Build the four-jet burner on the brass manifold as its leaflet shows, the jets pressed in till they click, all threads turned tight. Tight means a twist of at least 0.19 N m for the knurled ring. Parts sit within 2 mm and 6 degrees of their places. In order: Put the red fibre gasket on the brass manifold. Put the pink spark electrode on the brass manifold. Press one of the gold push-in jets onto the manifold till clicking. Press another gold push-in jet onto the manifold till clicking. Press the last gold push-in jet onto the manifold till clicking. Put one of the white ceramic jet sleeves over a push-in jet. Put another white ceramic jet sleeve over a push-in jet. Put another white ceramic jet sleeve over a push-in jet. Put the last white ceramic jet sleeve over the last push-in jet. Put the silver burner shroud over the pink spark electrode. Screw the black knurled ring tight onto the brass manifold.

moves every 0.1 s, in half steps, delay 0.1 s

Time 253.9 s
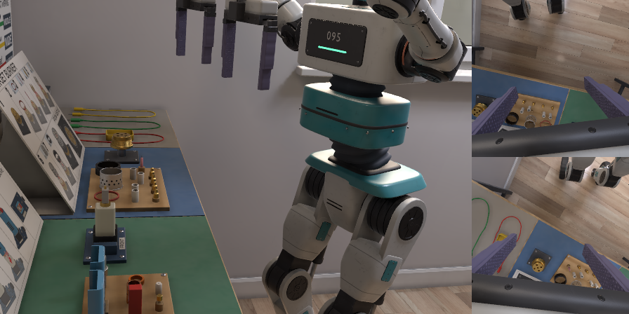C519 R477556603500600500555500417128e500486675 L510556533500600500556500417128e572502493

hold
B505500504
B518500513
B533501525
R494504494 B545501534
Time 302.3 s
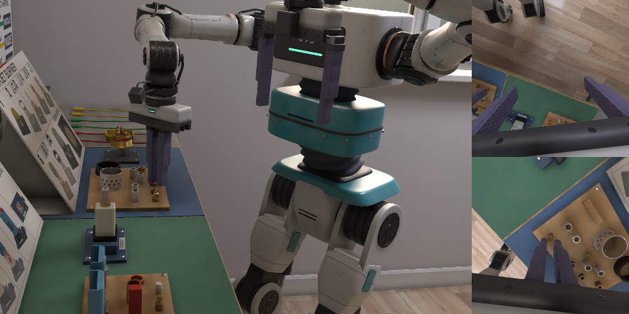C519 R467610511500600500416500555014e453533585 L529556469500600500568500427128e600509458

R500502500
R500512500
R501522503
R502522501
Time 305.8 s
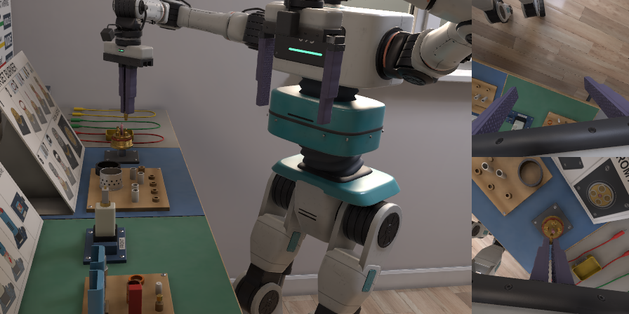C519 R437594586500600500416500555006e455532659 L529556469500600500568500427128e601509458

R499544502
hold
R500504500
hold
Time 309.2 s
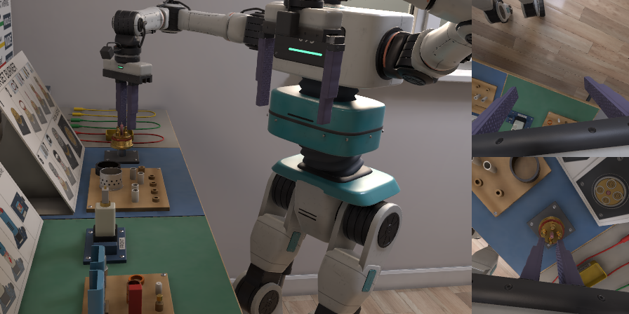C519 R437601586500600500416500555023e455533659 L529556469500600500568500427128e600509458

R502460489e496482491
R506468475
R514484446
R519498418
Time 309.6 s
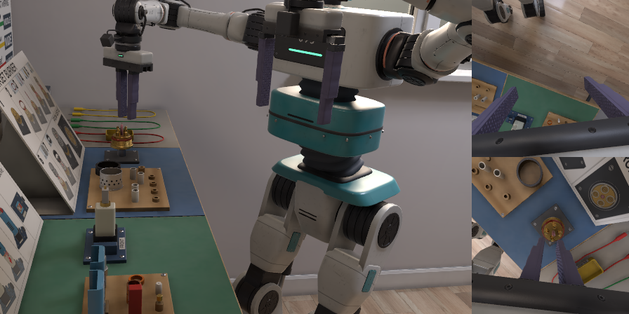C519 R438593582500600500416500555023e453530654 L529556469500600500568500427128e600509458

R522506406
R524510402
R524512402
R524512402
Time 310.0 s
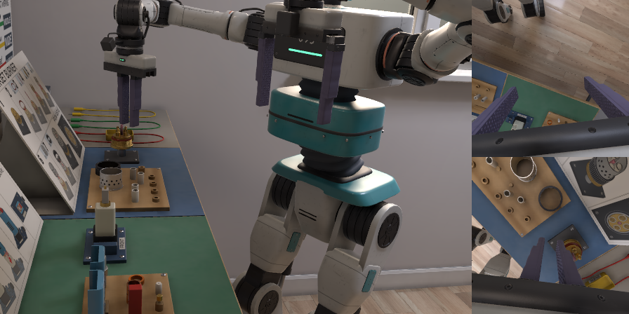C519 R444594561500600501416500555023e446528633 L529556469500600500568500427128e600509458

R524514402
R524516402
R523520404e503498406
R523524404
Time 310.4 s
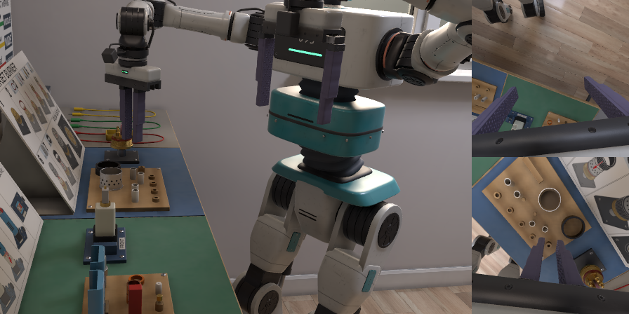C519 R449598539500600501416500555023e446528611 L529556469500600500568500427128e600509458

R523530409
R522538415
R515542437
R509540463
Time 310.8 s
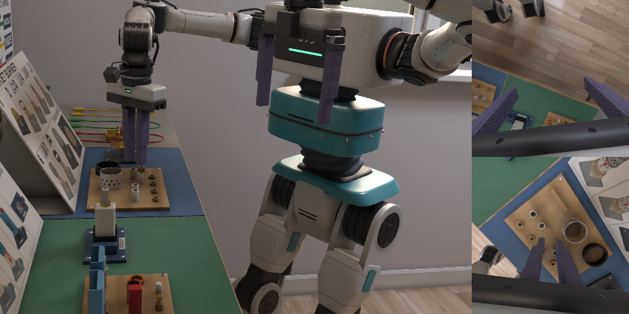C519 R455605520501600501416500555023e450532593 L529556469500600500568500427128e600509458

R500524484
R499508495
hold
hold
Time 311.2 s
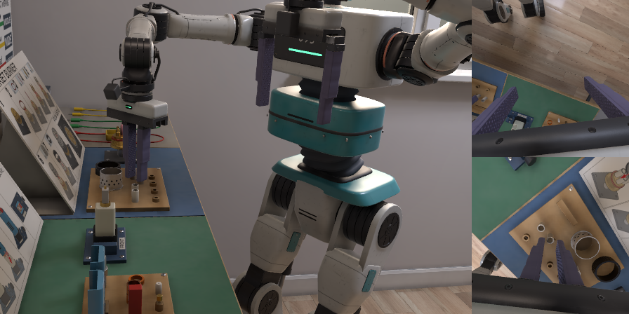C519 R455610516500600500416500555023e450534591 L529556469500600500568500427128e600509458

R501514503
R501528503
R502528501
R500522500
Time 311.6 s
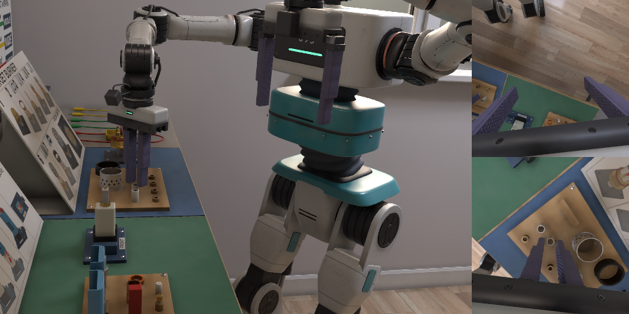C519 R455614517500600500416500555023e450536591 L529556469500600500568500427128e600509458

R500512500
hold
hold
hold
R500500500500500500477
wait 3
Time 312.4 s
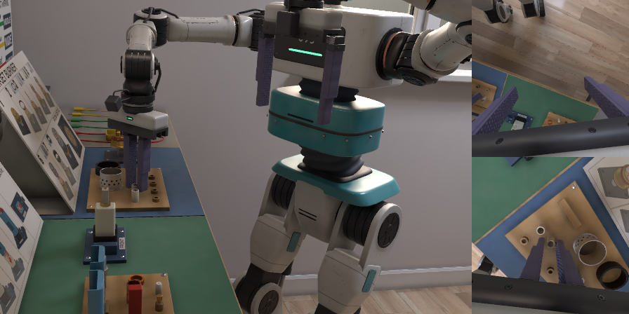C519 R455616517500600500416500555023e450536591 L529556469500600500568500427128e600509458

hold
hold
R500496500
R499478502
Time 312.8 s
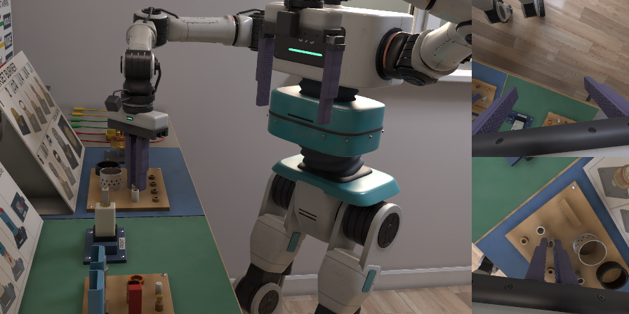C519 R455616517500600500416500555014e450536591 L529556469500600500568500427128e600509458

R496456510
R491440534
R485436559
R480444579
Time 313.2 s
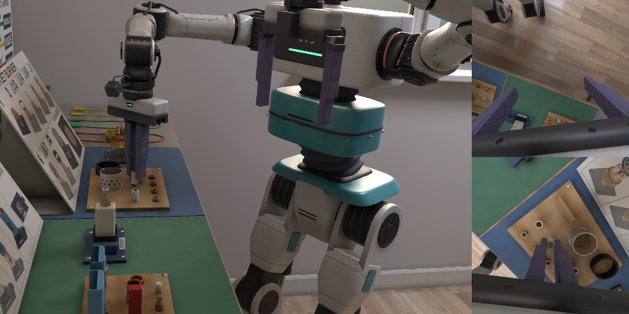C519 R454605522500600499416500555014e448531599 L529556469500600500568500427128e600509458

R477456591
R477464596
R476470598
R475476599e503490591
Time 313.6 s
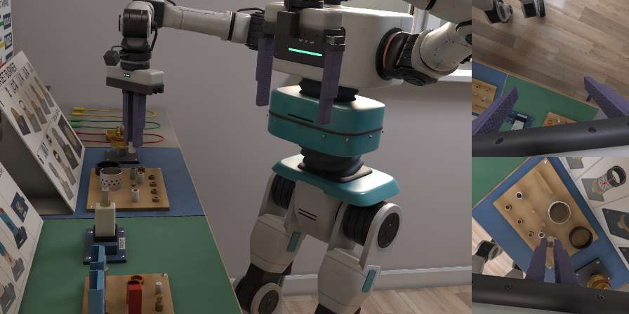C519 R449596542500600499416500555014e445528620 L529556469500600500568500427128e600509458

R475480599e510492595
R475482599
R475484599
R474486601
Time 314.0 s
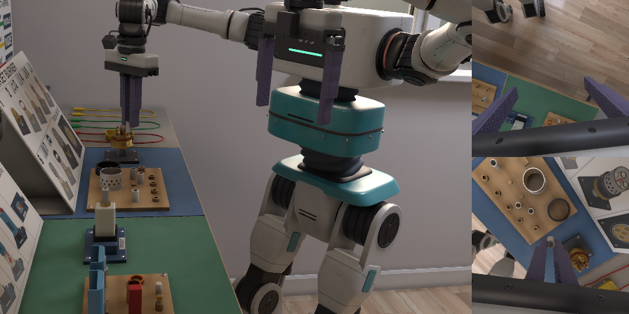C519 R443591564500600499416500554014e448528642 L529556469500600500568500427128e600509458

R476490598
R481496582
R486506562
R491524534
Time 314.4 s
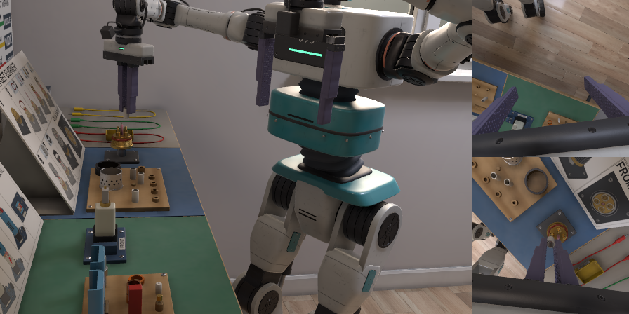C519 R438589584500600499416500555014e455531658 L529556469500600500568500427128e600509458

R495538511
R500528500
R501510498
hold
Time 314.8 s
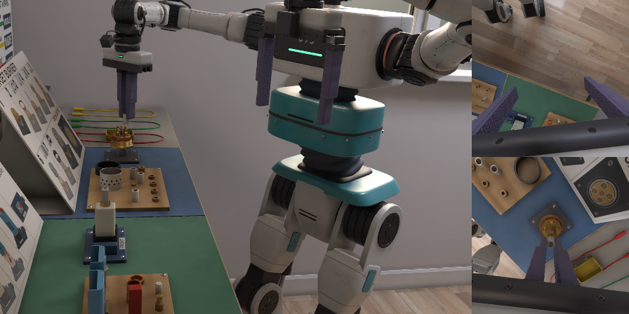C519 R437595586500600500416500554014e455532659 L529556469500600500568500427128e600509458

hold
R500516500
R498532499
R498530499
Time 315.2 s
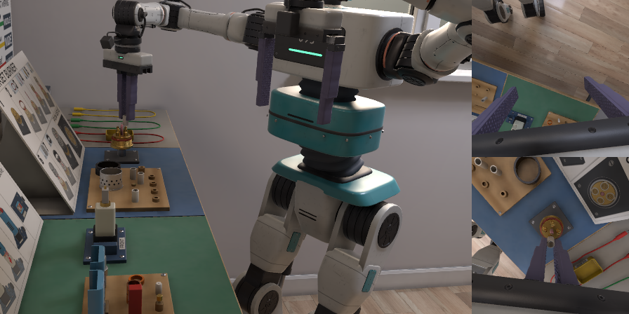C519 R437598586500600500416500555014e455533659 L529556469500600500568500427128e600509458

R500520500
R500512500
hold
hold
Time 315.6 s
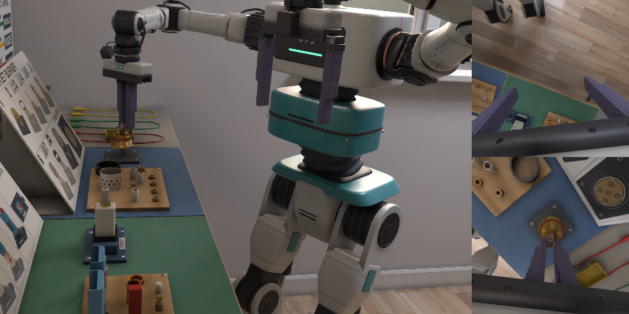C519 R437602586500600500416500555014e455534659 L529556469500600500568500427128e600509458

R500500500500500500510
R500500500500500500509
hold
hold
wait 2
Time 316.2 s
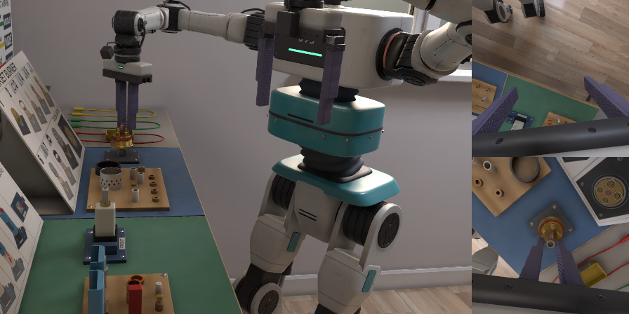C519 R437602586500600500416500555023e455534659 L529556469500600500568500427128e600509458

R500498500
R500480500
R501460498
R502458489
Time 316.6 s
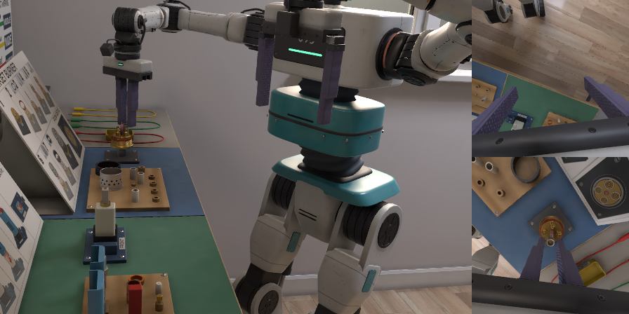C519 R437597586500600500416500555023e455533659 L529556469500600500568500427128e600509458

R505468477e489484479
R511484448e478480456
R517498422
R520504409
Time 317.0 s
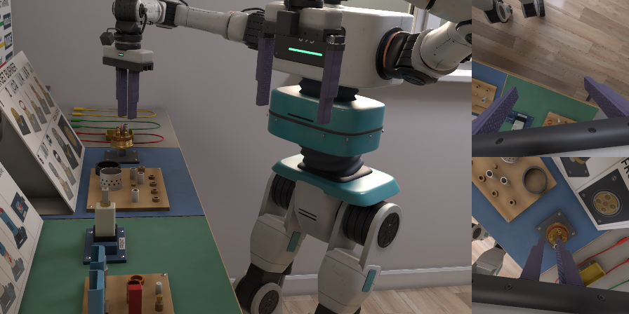C519 R440593575500600500416500555023e451529649 L529556469500600500568500427128e600509458

R521506405
R522508403
R522510403
R522512403
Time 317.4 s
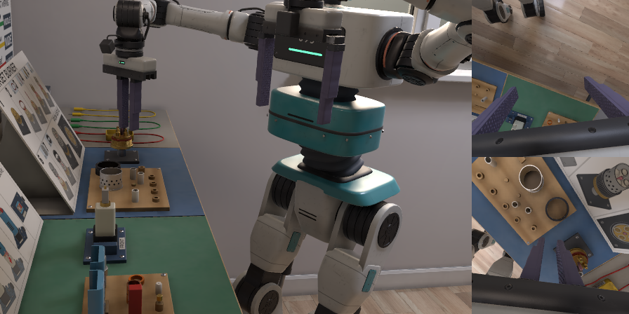C519 R445595554500600501416500555023e446528629 L529556469500600500568500427128e600509458

R522512403e496494406
R521514405e502494408
R521516405
R521520405
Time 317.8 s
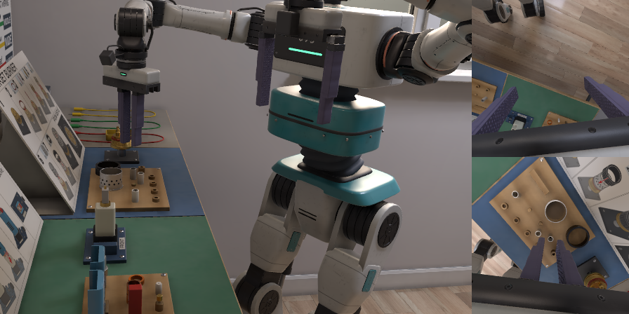C519 R450598532500600501416500555023e446528607 L529556469500600500568500427128e600509458

R521522405
R520530409
R519536415
R512538437
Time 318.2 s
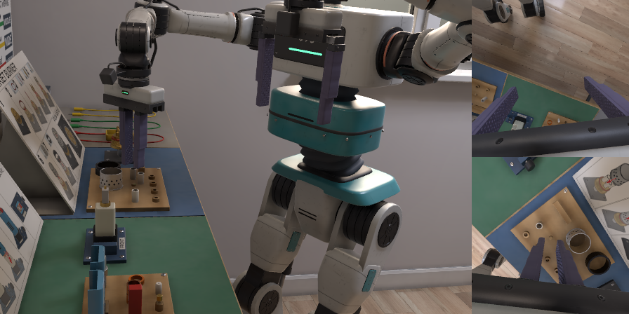C519 R455604512500600501416500555023e452531587 L529556469500600500568500427128e600509458

R507538462
R502524482
hold
hold
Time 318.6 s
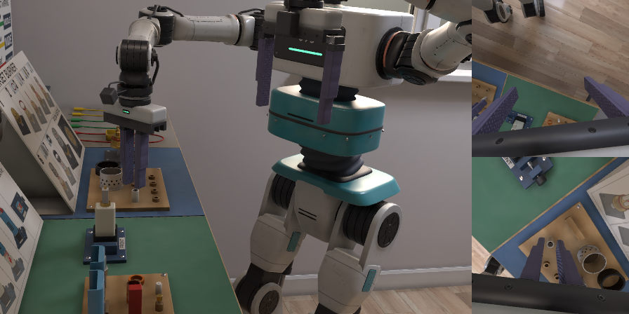C519 R456610507500600500416500555023e455534581 L529556469500600500568500427128e600509458

hold
R499514502
R501528503
R501528503
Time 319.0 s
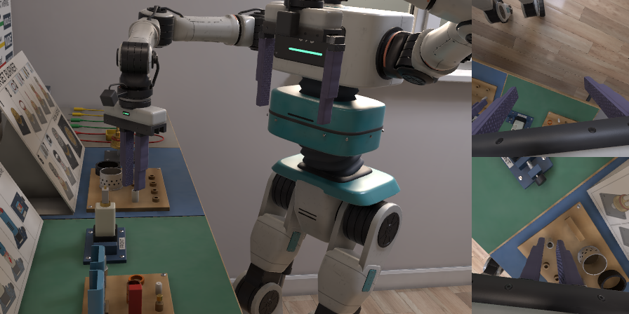C519 R456613507500600500416500555023e455536582 L529556469500600500568500427128e601509458

R500522500
R500512500
hold
hold
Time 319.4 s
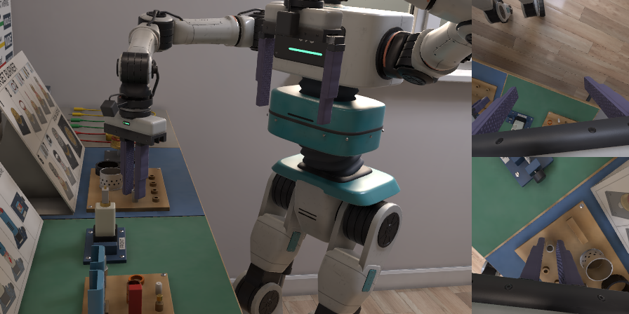C519 R456616507500600500416500555023e455537582 L529556469500600500568500427128e601509458

hold
R500500500500500500477
hold
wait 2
R500496500
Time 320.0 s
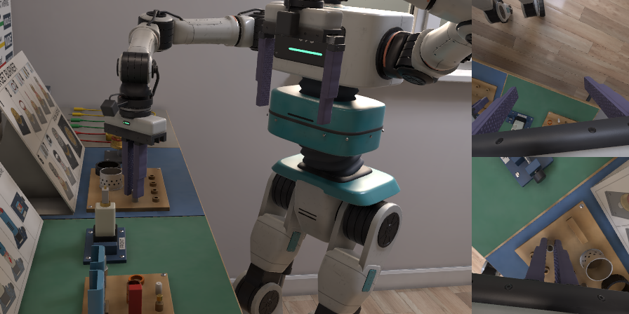C519 R456616507500600500416500555014e455537582 L529556469500600500568500427128e601509458

R500480500
R498458503
R493444519
R488440539
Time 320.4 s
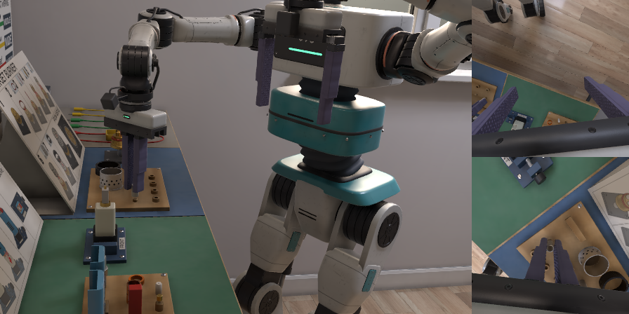C519 R455609508500600500416500555014e453533584 L529556469500600500568500427128e601509458

R480448563
R474458578
R472468588
R473474591
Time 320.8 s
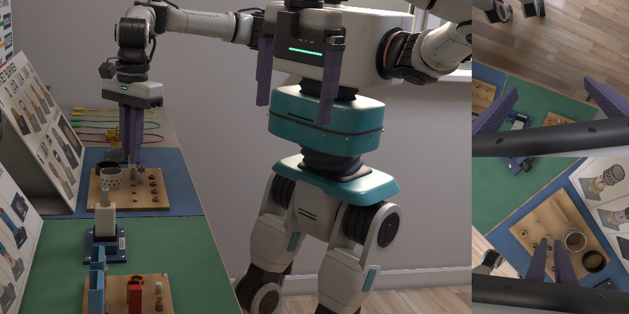C519 R450598523500600499416500555014e447528601 L529556469500600500568500427128e601509458

R472480593e487486590
R470484592
R469488593
R470490594
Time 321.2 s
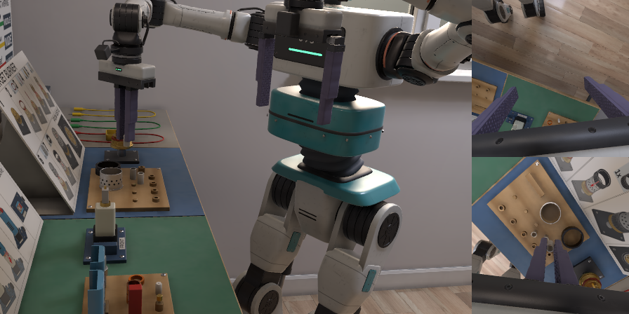C519 R443594543500600499416500554014e445527621 L529556469500600500568500427128e601509458

R470492594
R469494593
R470500592
R472506588
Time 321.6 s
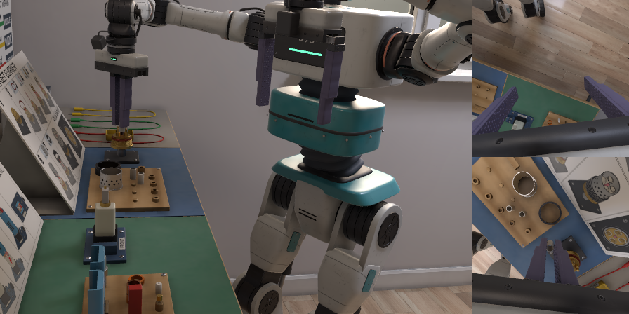C519 R436592564500600499416500555014e448529641 L529556469500600500568500427128e601509458

R477512573
R483516551
R492512525
hold
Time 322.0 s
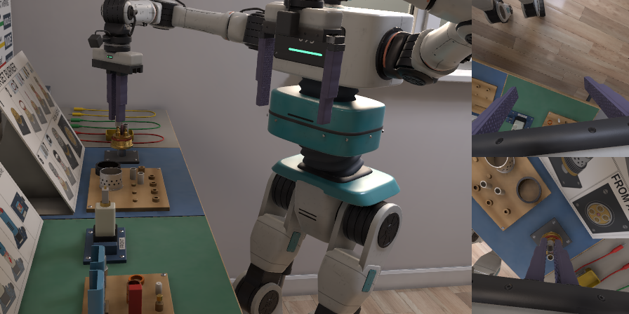C519 R432595578500600500416500555014e451531651 L529556469500600500568500427128e600509458

hold
hold
R500516500
R500530500
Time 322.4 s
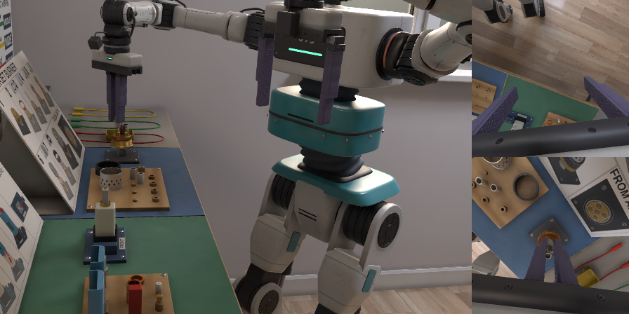C519 R432596578500600500416500554014e451531651 L529556469500600500568500427128e600509458

R500530500
R501522498
R500512500
R500504500
